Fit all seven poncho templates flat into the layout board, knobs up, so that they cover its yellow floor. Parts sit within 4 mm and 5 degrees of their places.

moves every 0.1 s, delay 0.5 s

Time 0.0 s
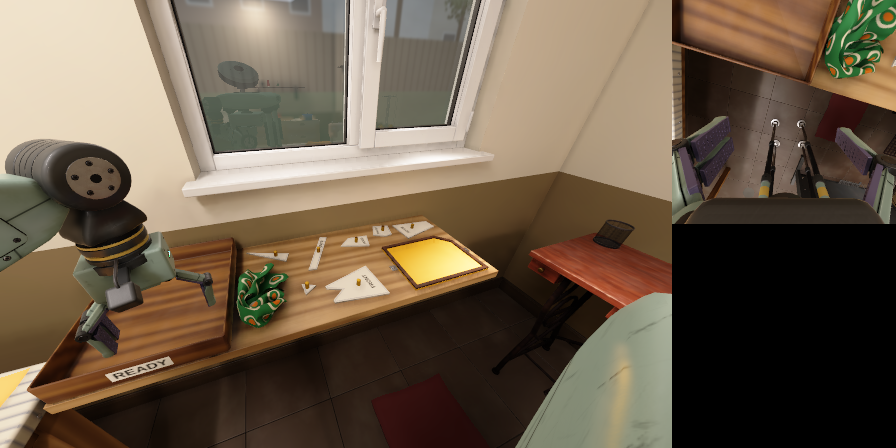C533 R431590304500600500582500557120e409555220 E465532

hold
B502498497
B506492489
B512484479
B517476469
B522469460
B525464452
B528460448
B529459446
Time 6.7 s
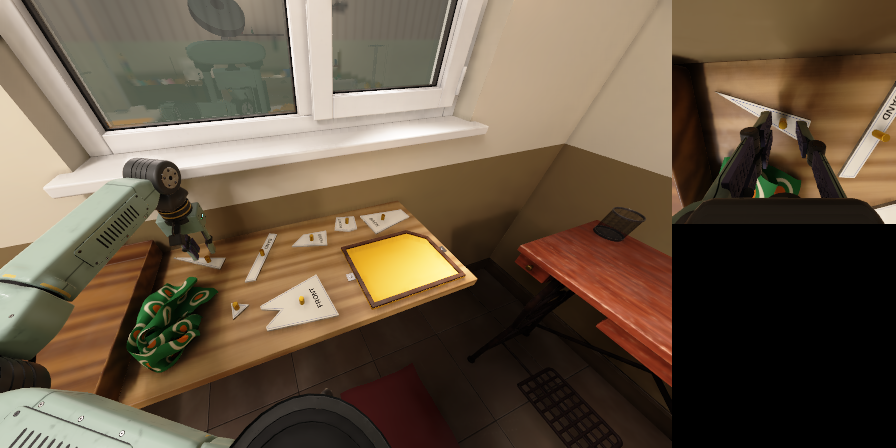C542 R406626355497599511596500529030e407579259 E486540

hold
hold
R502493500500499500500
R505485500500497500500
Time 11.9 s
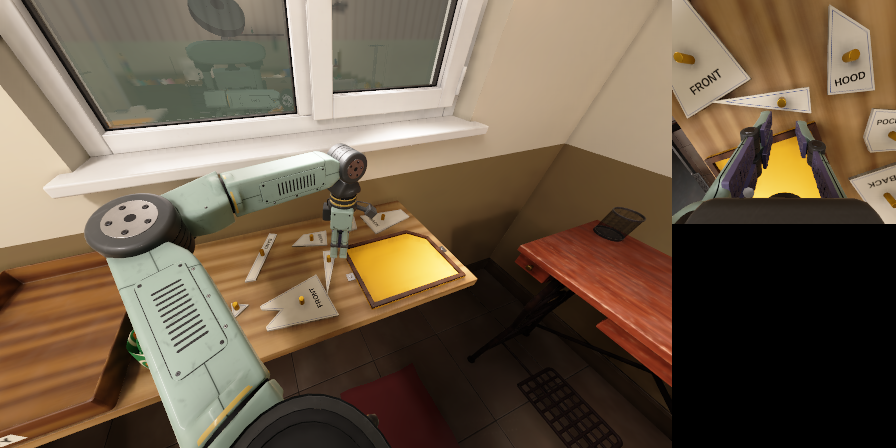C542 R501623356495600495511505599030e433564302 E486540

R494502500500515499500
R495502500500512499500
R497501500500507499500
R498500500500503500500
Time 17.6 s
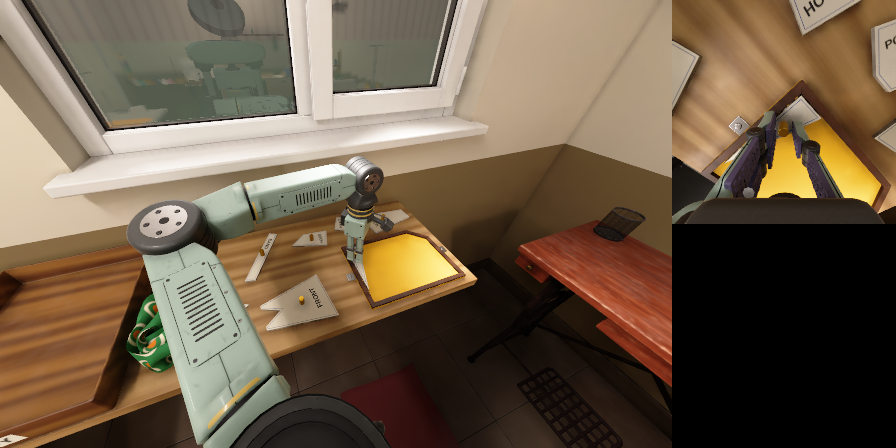C542 R515629357501600499540500592020e438570309 E486540

R474480515501495502500
R464486521500493502500
R460495524500492502500
R458500525501491502500
R457500525501491502500
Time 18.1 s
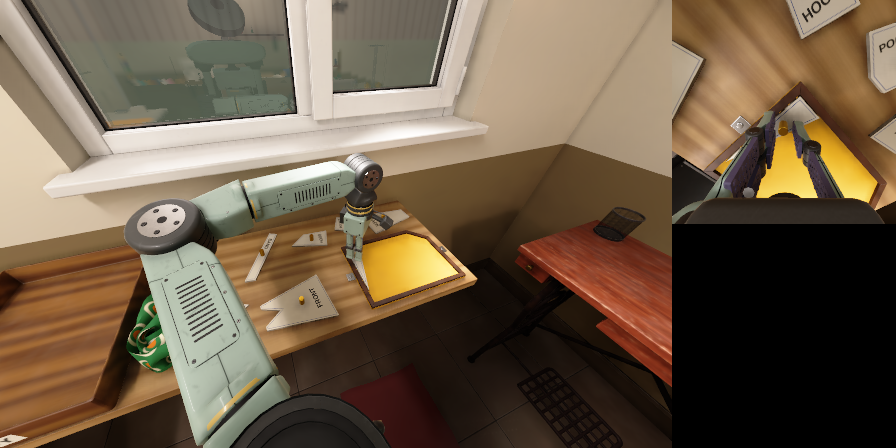C542 R514626358501600499539500592028e437568308 E486540

R461502523501492502500
R465504521501493502500
R476506514501495501500
R486507508501497501500
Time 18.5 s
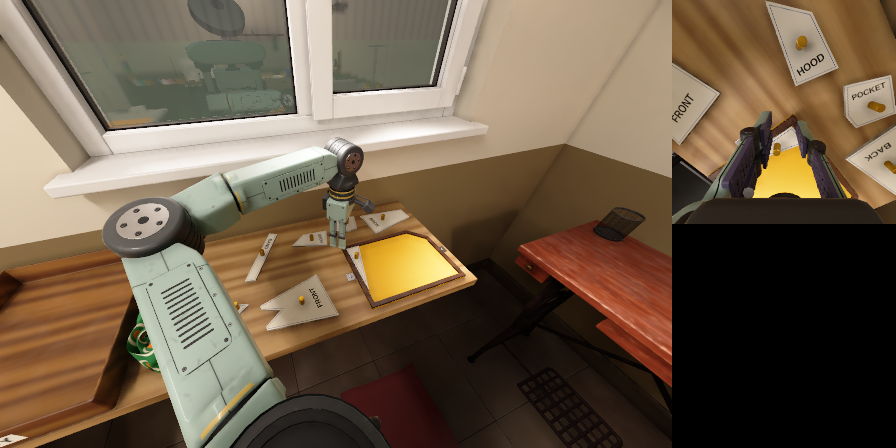C542 R498621367498600500529501596030e434566304 E486540

R494506503
R499503501
hold
hold
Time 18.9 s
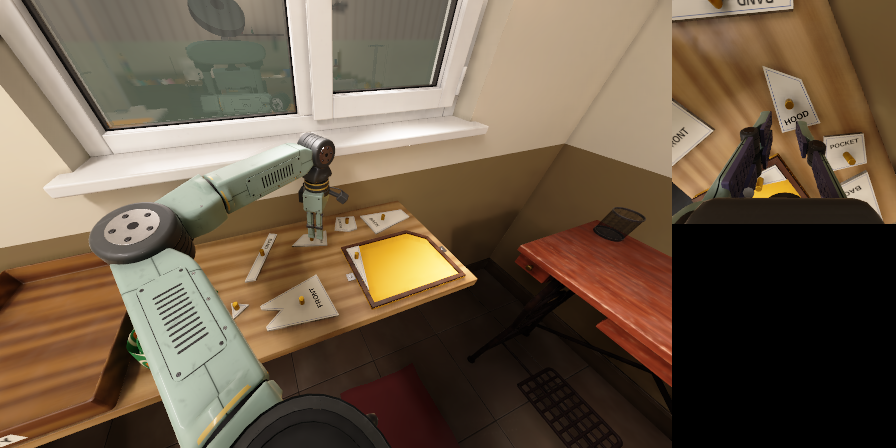C542 R483622376496600501518500598030e432567303 E486540

R500505500
R500510500
R500514500
R500514500500500500470
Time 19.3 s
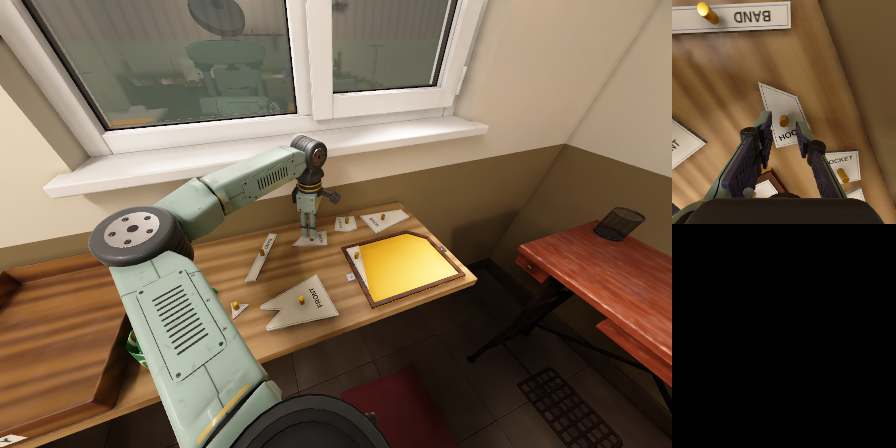C542 R480624378495600501516500599030e432568303 E486540

R500511500
R500507500
hold
hold
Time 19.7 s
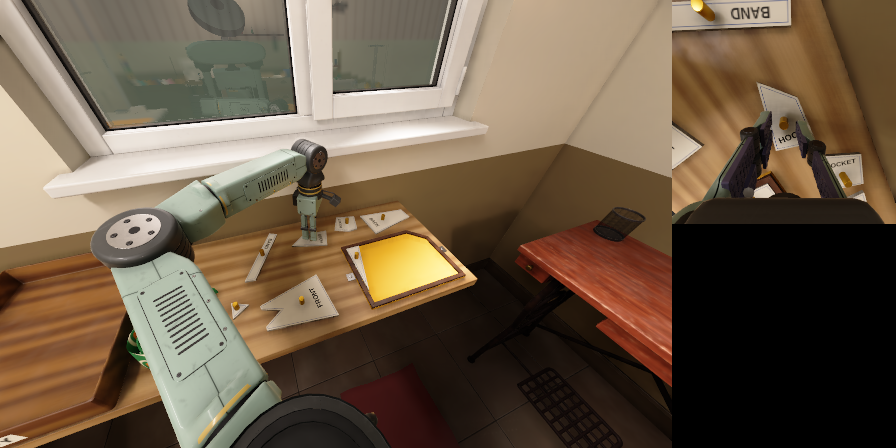C542 R480628378495600501516500599030e432569303 E486540

hold
R502493500
R505485500500502500500
R513477499500507500500
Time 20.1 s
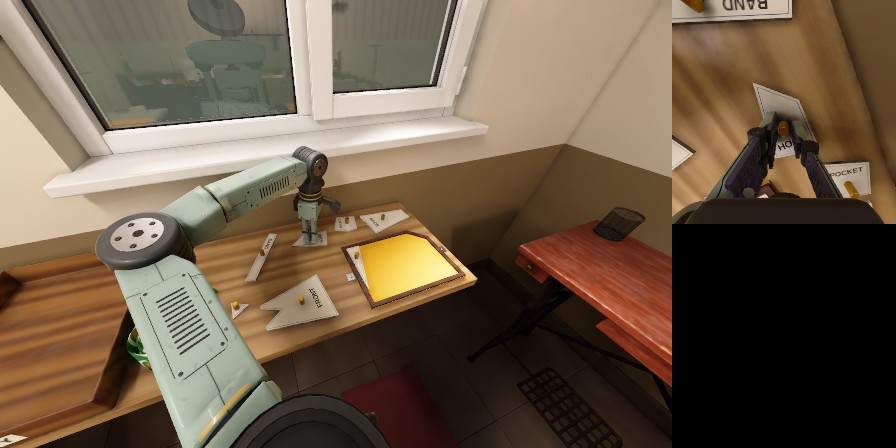C542 R480631378495600501516500599012e431571303 E486540

R523473498499512500500
R531481497500515500500
R537491496500517500500
R538500496500519500500
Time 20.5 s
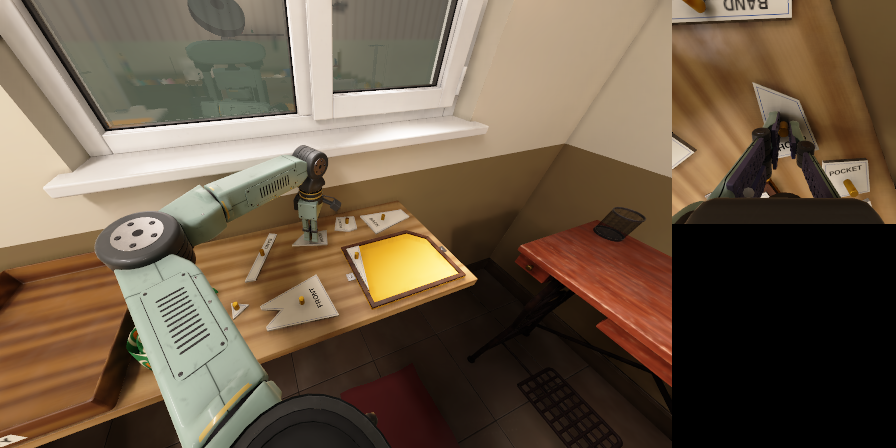C542 R481628378495600501517500599010e432570303 E486540

R538500497500519500500
R538500497500519500500
R539500496500519499500
R539500496500519499500
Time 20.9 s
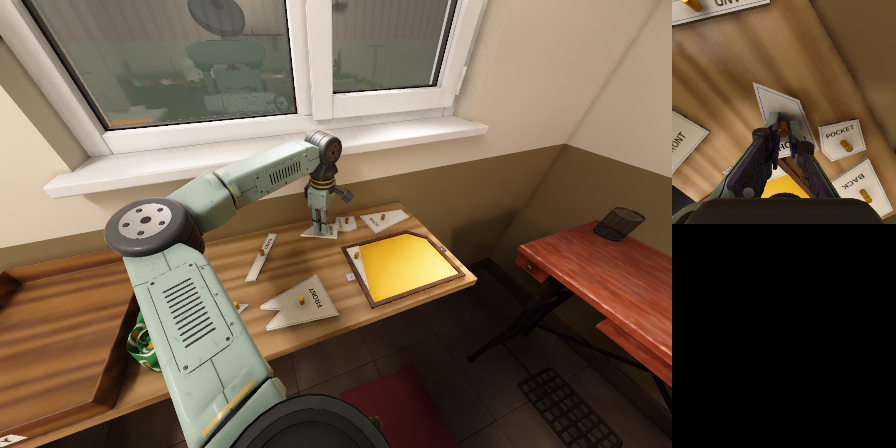C542 R493621377495600502537500593010e437566307 E486540

R538500496500519500500
R539500497500519500500
R538500497500518500500
R537500497500518499500
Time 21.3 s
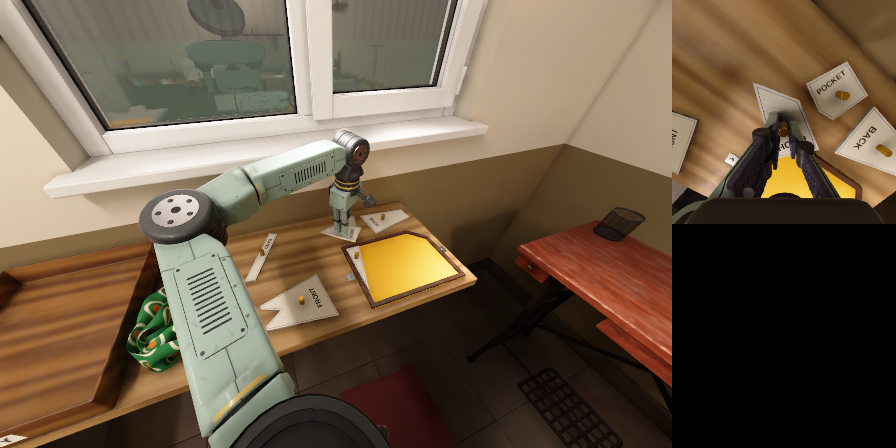C542 R509621375496600503561500579010e444567313 E486540

R538500496500519499500
R538499497501519500500
R539499496501519500500
R538500496500518500500
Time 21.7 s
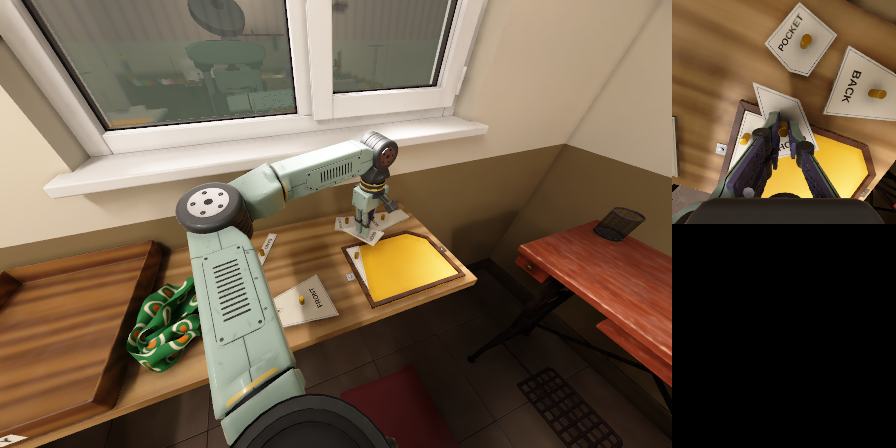C542 R525621374497600504580500560010e454567319 E486540

R538500496500519499500
R538500497500519499500
R538500497500518500500
R535503497500517500500
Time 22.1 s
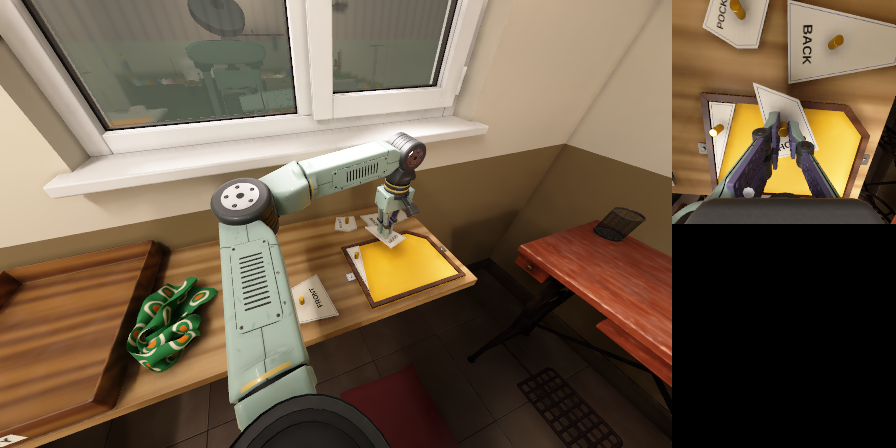C542 R542621372498600505594500535010e464568324 E486540

R530507497501515500500
R521512498501511499500
R513514499500506499500
R505512499
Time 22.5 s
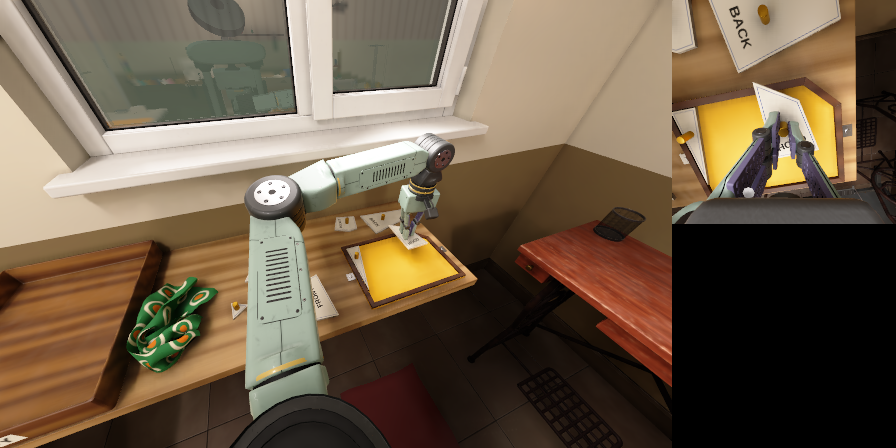C542 R558621371500600505600500509010e477569328 E486540

R502507499500501500500
R500503500
hold
hold
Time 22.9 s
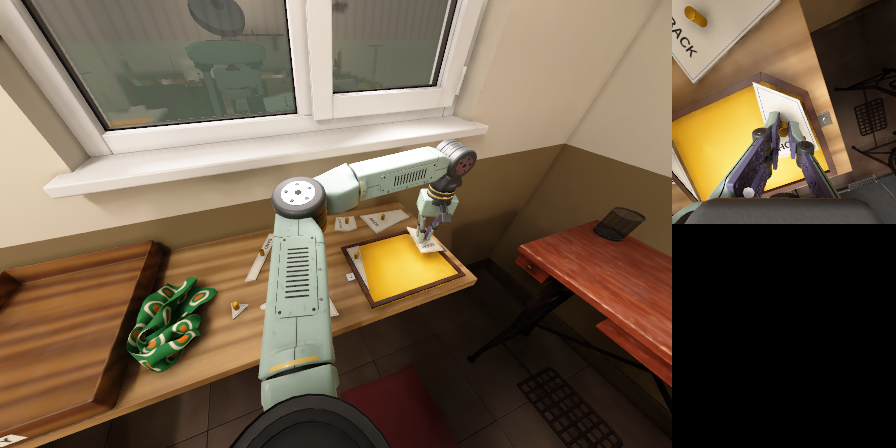C542 R567625370501600505600499492010e484572330 E486540

hold
hold
R500500500500499500500
R500500500499498501500
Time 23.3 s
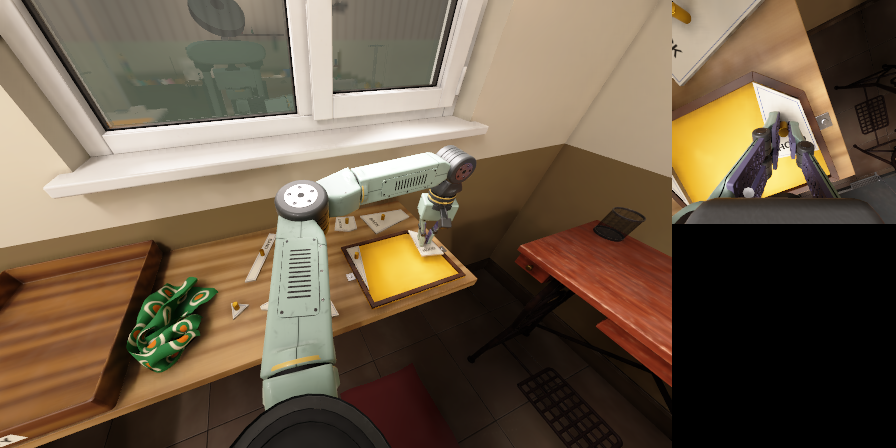C542 R568627369501600505600499491010e484573330 E486540

R500501500
R500502500
R500504500
R500505500
R500505500
R500504500
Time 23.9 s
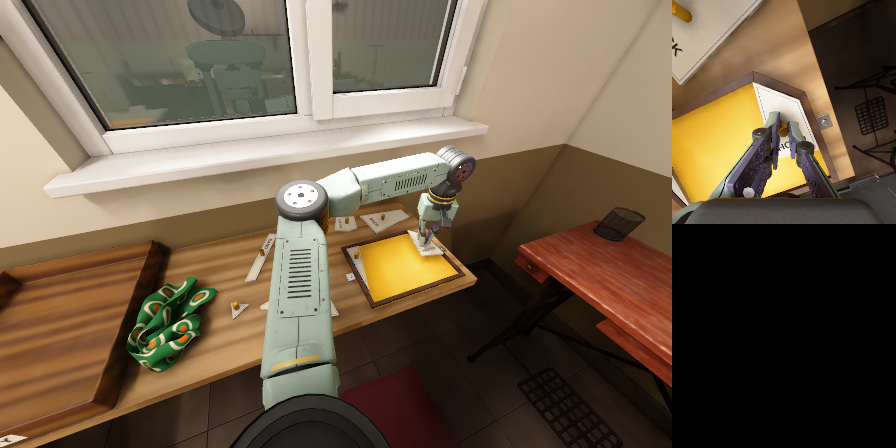C542 R568627370500600504600500493010e485573330 E486540

R500502501
R500501501
hold
hold
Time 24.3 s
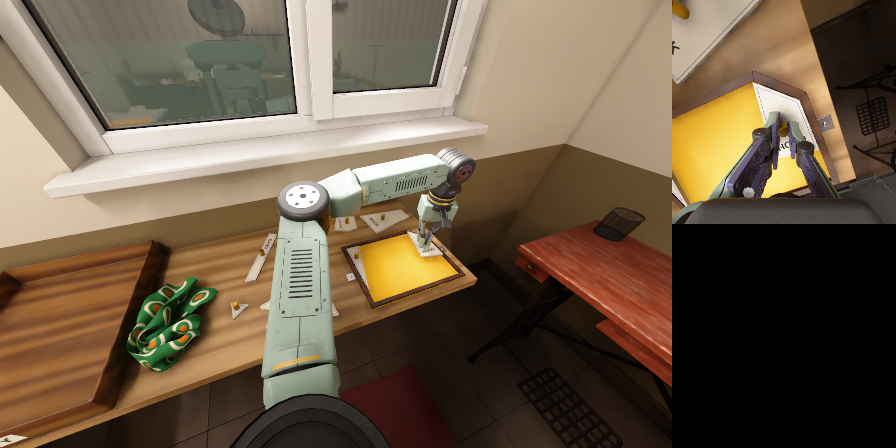C542 R568629370500600504600500493010e485574330 E486540

R500500500500500500510
hold
hold
hold
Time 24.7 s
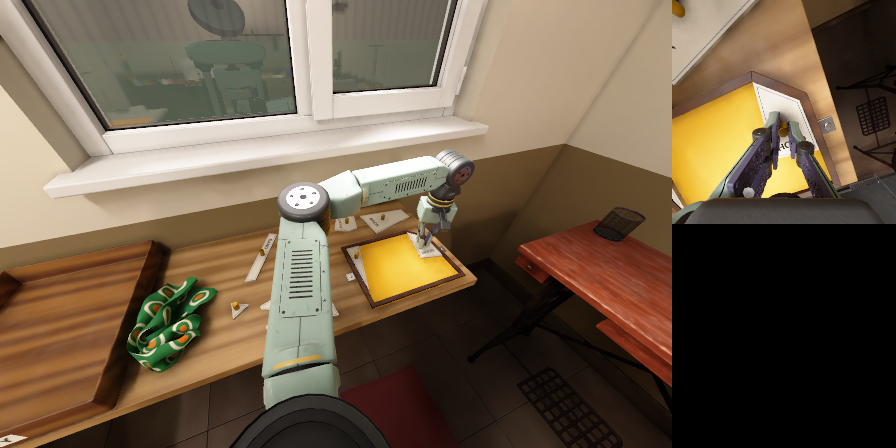C542 R568630370500600504600500493010e485574330 E486540

hold
hold
R500494500500500500510
R498487501500499500500
R491480505501498500500
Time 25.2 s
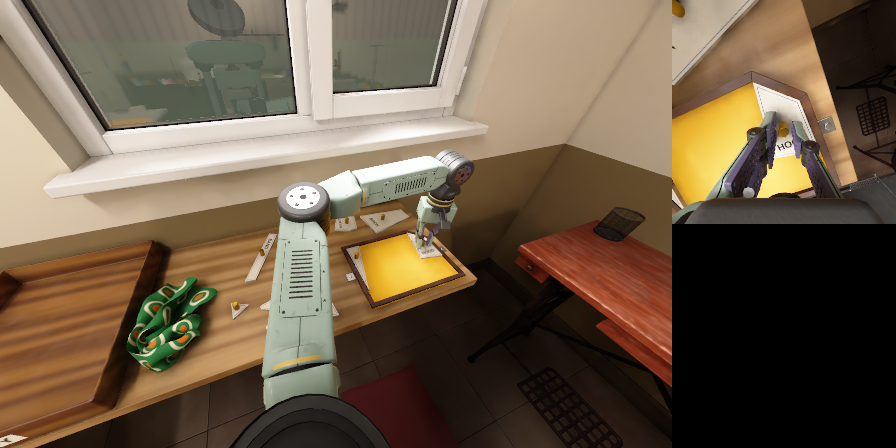C542 R568630370500600504600500493020e485574330 E486540

R481478510502496500500
R467484517503493501500
R456493522503490501500
R450499525503489501500
R450500525504489501500
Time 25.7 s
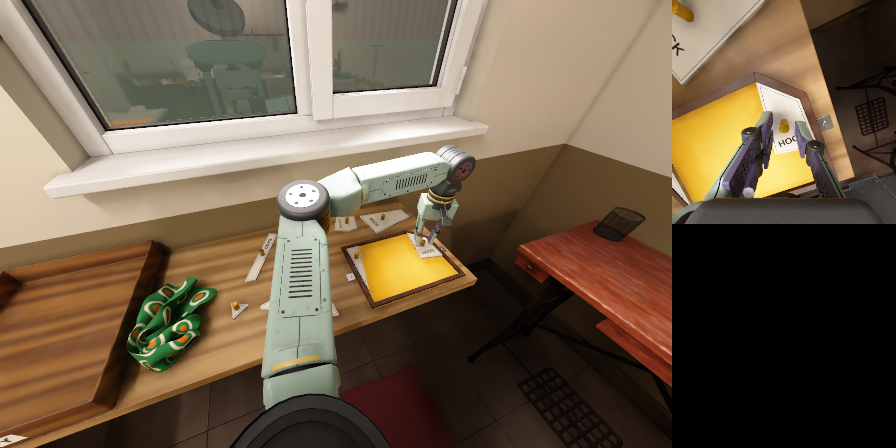C542 R566625371500600505600500494030e484572330 E486540

R448500526504488501500
R450500525504489501500
R449501526505489501500
R449501526505489501500
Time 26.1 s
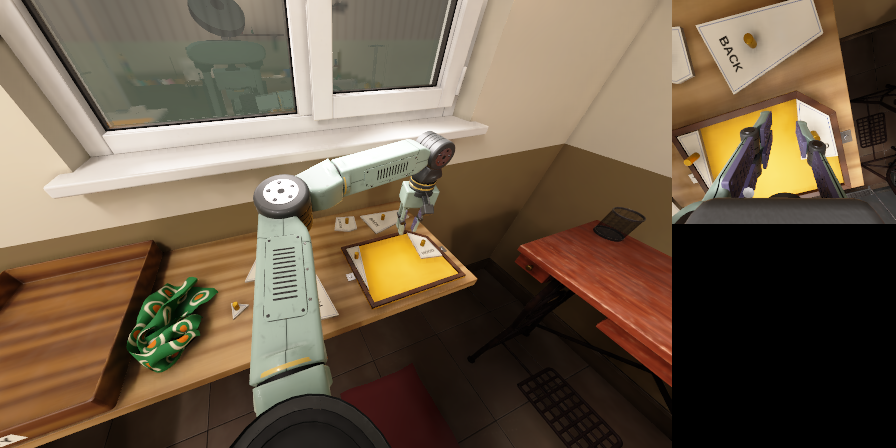C542 R550621379498600509600501507030e474569327 E486540

R453501524504489501500
R461503520504491500500
R472506514503494500500
R483507509502496500500
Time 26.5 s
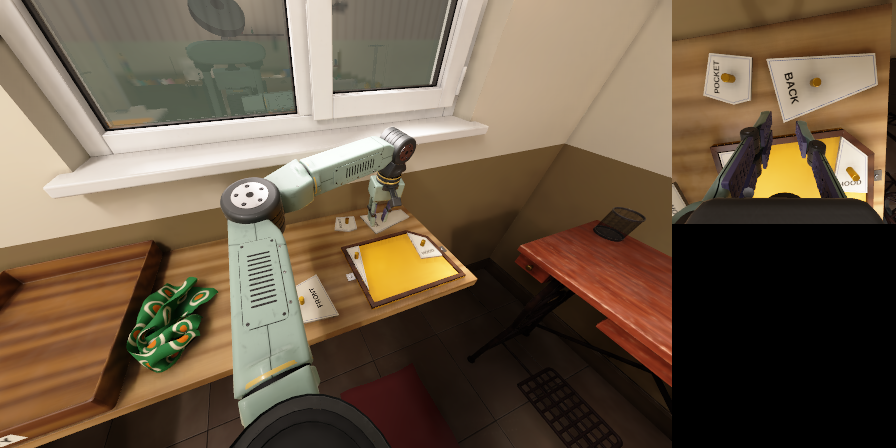C542 R528621390495599515597501523030e462568323 E486540

R494505504
R498503501
hold
hold
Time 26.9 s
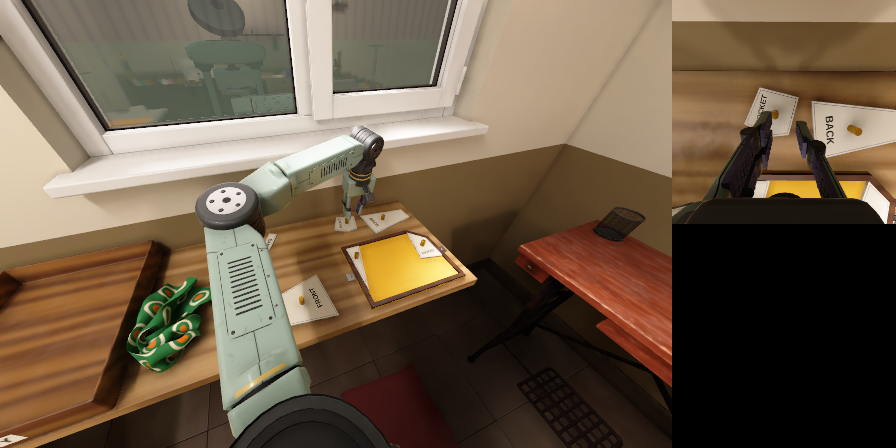C542 R511622398493598519593500536030e455569320 E486540

hold
R501505500
R501510500
R501514500
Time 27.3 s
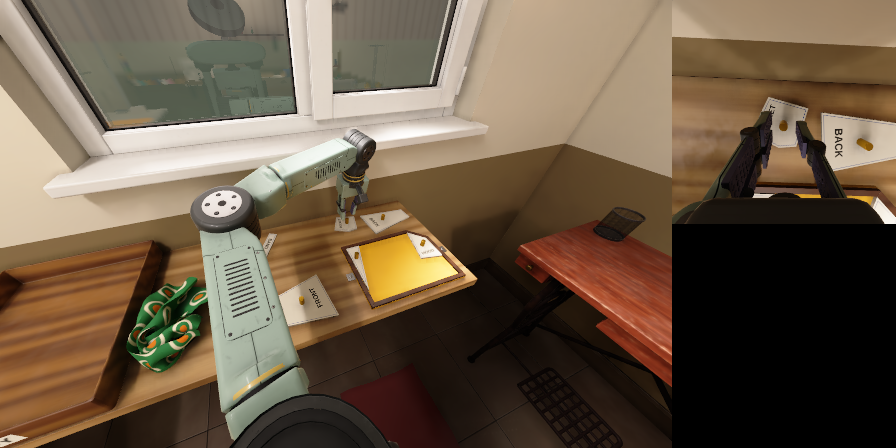C542 R509624399493598520593500537030e454570320 E486540

R500514500500500500470
R500511500
R500507500
hold
hold
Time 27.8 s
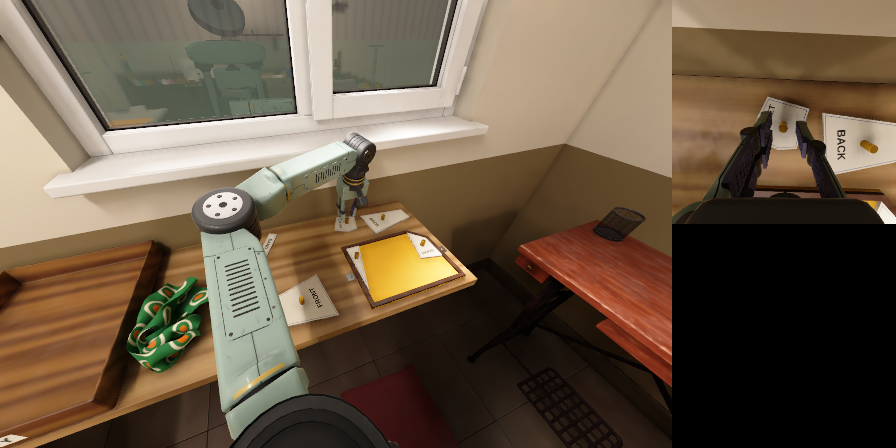C542 R510627399493598519593500537030e454572320 E486540

hold
R501493499500501500500
R504485497500502500500
R511476491500506500500
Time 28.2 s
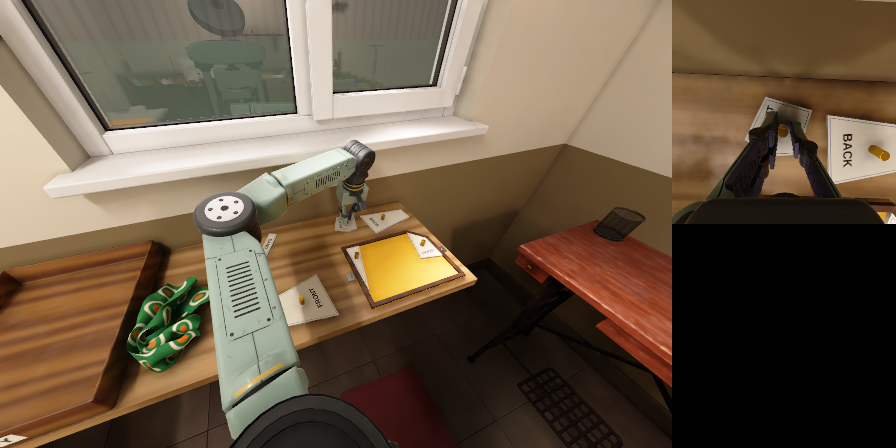C542 R510630399493598519593500537012e454573320 E486540

R519473485500511500500
R525480480500515500500
R529492477500518500500e500500500
R531499476500519500500
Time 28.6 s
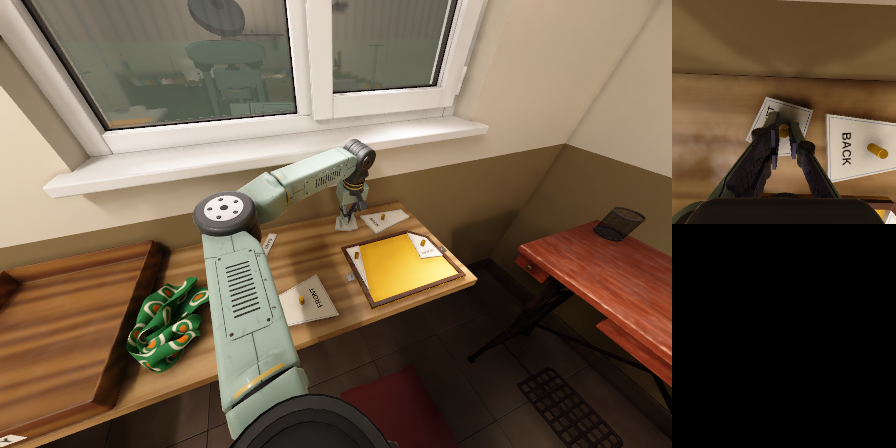C542 R510628399493598520593500536011e454572320 E486540

R532500475499518500500
R532500475499518500500
R532500475499519500500
R532500475500519500500
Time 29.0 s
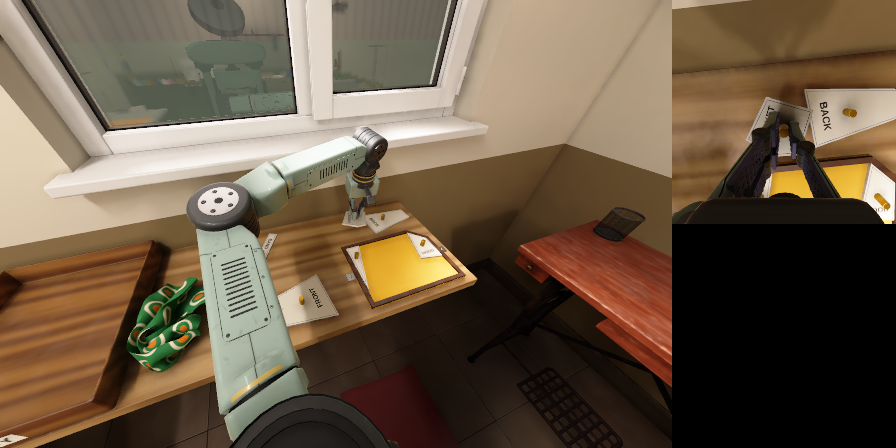C542 R520620391497598521599500516011e454568319 E486540

R531500475500518500500
R531500475500518500500
R532500475499519499500
R531500476499519499500
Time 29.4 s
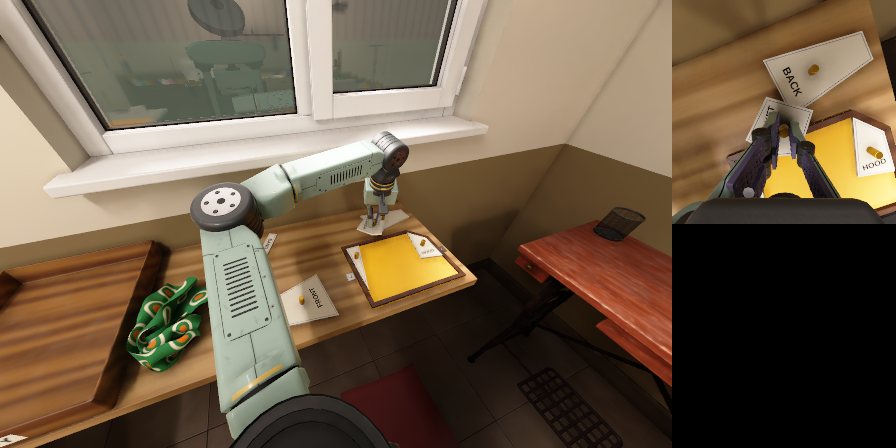C542 R533620381502598521599500489011e456569320 E486540

R531500475500518500500
R532500474500518500500
R532499475500518500500
R531500475499519500500
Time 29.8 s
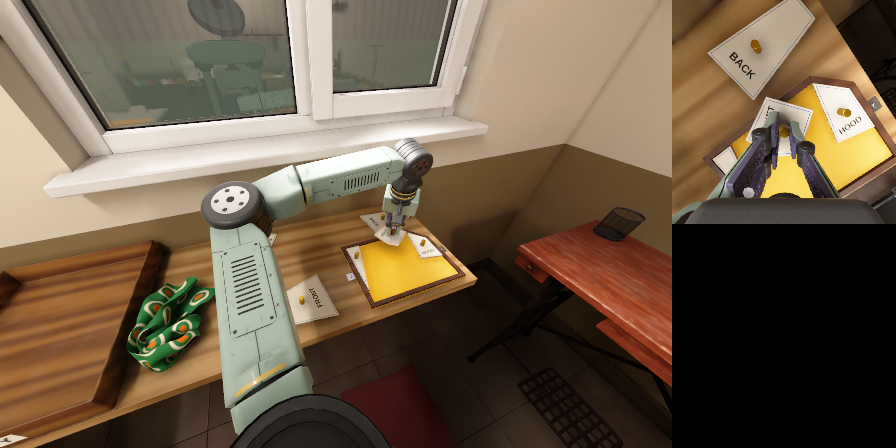C542 R547620370508598520593500463011e459569322 E486540

R530501476500518500500
R528503478500517499500
R525507480500515499500
R518512486499511500500
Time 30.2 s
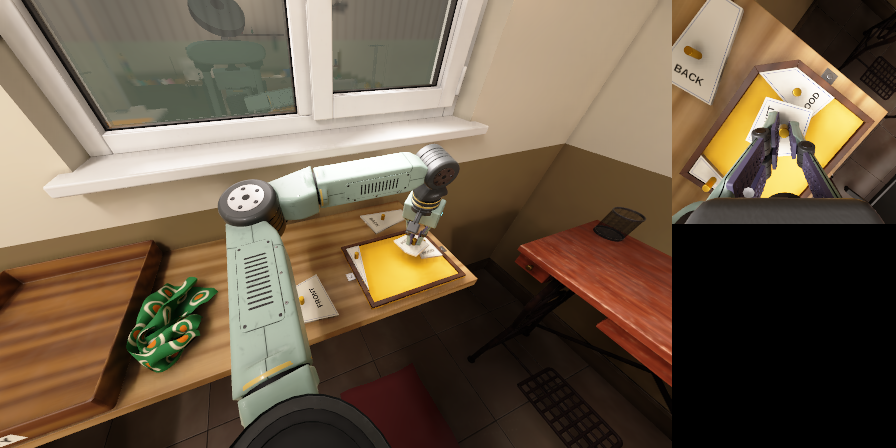C542 R560620359512598517580500440011e466570325 E486540

R510515492500506500500
R504511497
R501506499
R500502500
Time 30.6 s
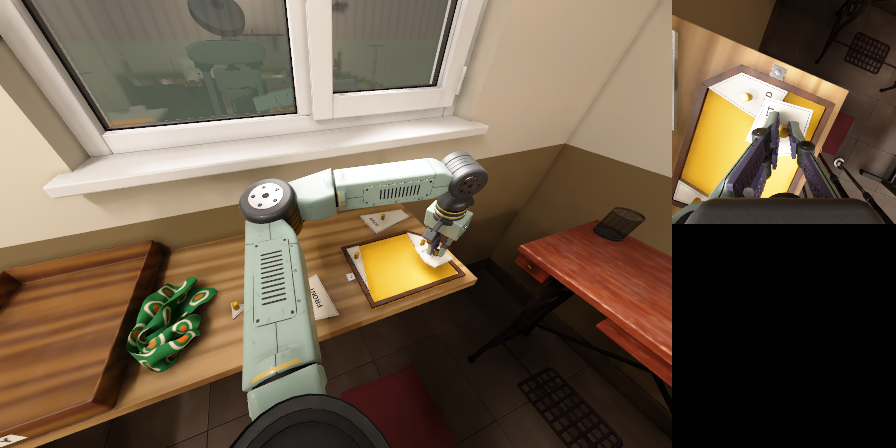C542 R572621350516598513563500422011e473571328 E486540

hold
hold
hold
hold
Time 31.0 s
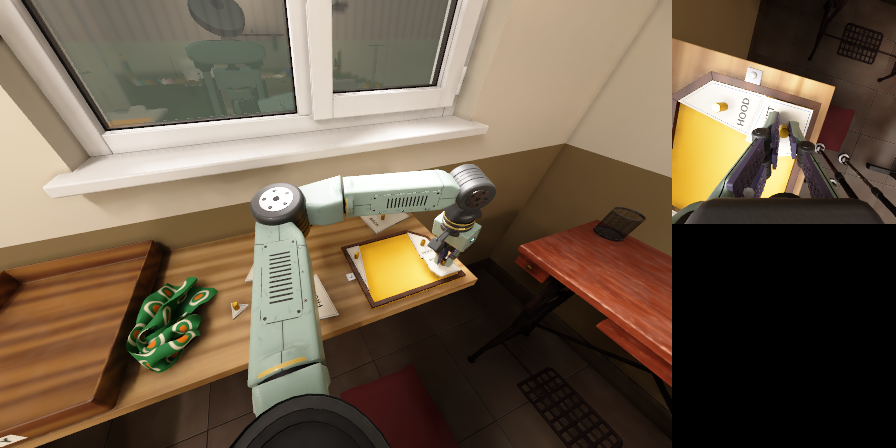C542 R575626348517598512558500419011e475574328 E486540

R500502500
R499504501
R499505501
R500505500
R501504500
R501503500
R501502500
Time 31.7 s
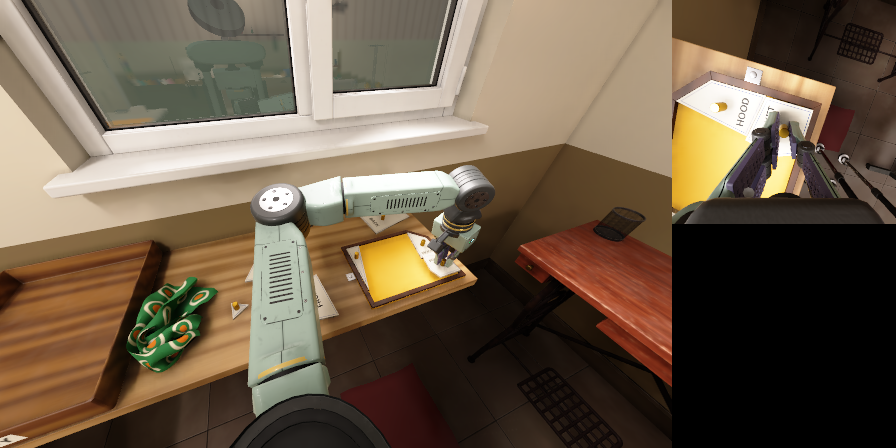C542 R575627348517598512558500419011e475574328 E486540

R501502500
hold
hold
R500500500500500500510
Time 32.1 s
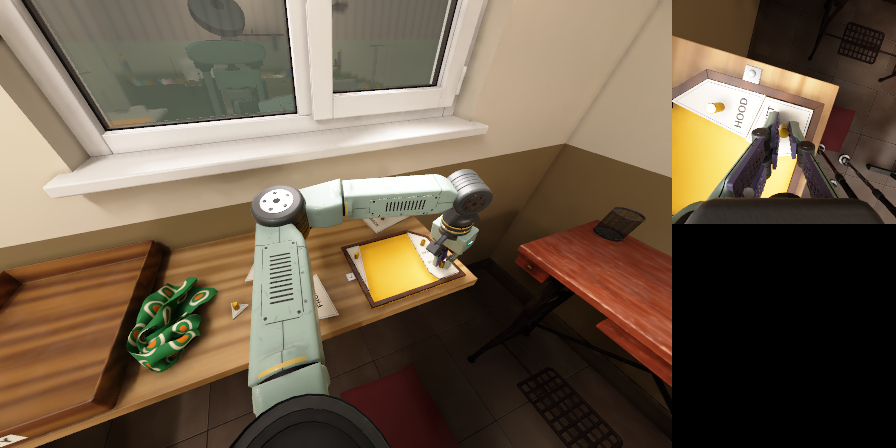C542 R575628348517598512558500419011e475575329 E486540

R500500500500500500508
hold
hold
hold
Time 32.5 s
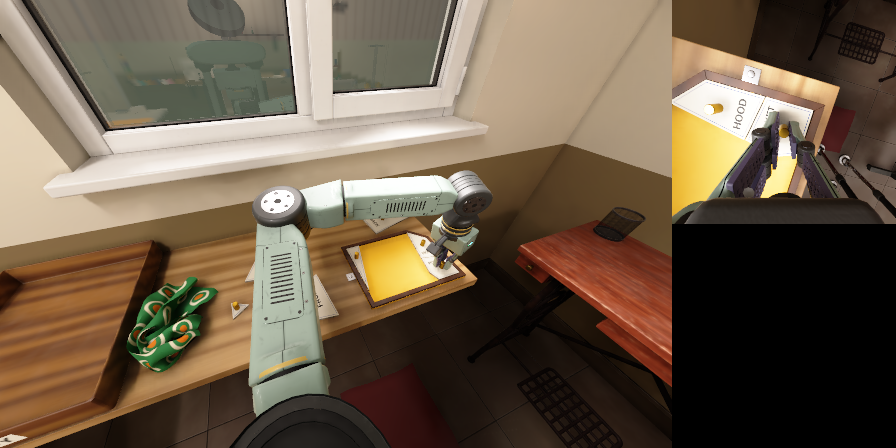C542 R575629348517598512558500419011e475575329 E486540

hold
hold
R498493501500500500510
R493486501499499500500
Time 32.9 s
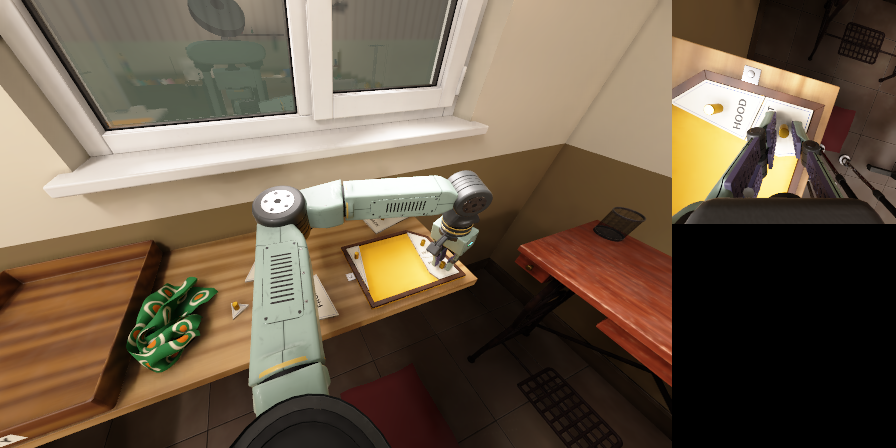C542 R575629348517598512558500419019e475575329 E486540

R480477502499496500500
R465475503498494501500
R453481505497492501500
R446493506497490501500
R443500506497489501500
R442500506496489502500
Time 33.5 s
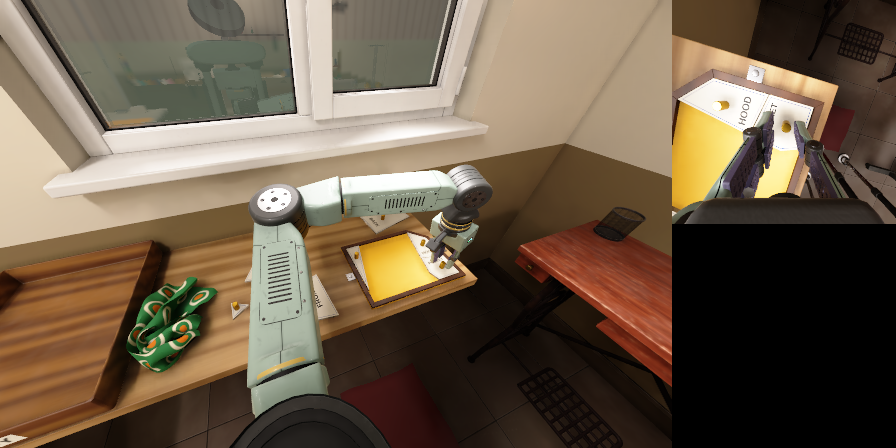C542 R571624348517598512560499420029e472573327 E486540

R443500505496489502500e461506478
R443500505497489502500
R442501506497489502500
R443500506497490502500
